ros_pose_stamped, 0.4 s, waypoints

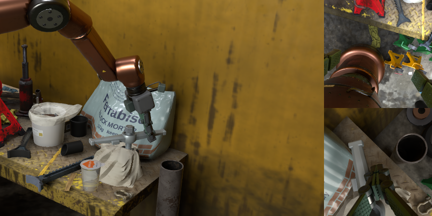R 743 -622 593, 30 -18 -94, -51 -86 0, 0. L 425 -77 866, 0 0 -100, 0 -100 0, 138. Camera -391 -1272 1189, 82 45 -35, 50 -86 8
right_pose: {position: {x: 0.7425, y: -0.6223, z: 0.5925}, orientation: {x: 0.949, y: -0.260, z: 0.174, w: 0.048}}
right_gripper: {position: 0.0000}
left_pose: {position: {x: 0.4254, y: -0.0772, z: 0.8662}, orientation: {x: -1.000, y: 0.000, z: 0.000, w: 0.001}}
left_gripper: {position: 0.1380}

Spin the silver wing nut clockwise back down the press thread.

right_pose: {position: {x: 0.7354, y: -0.5038, z: 0.5929}, orientation: {x: 0.949, y: -0.258, z: 0.174, w: 0.057}}
left_pose: {position: {x: 0.4254, y: -0.0761, z: 0.8665}, orientation: {x: -1.000, y: 0.000, z: 0.000, w: 0.000}}
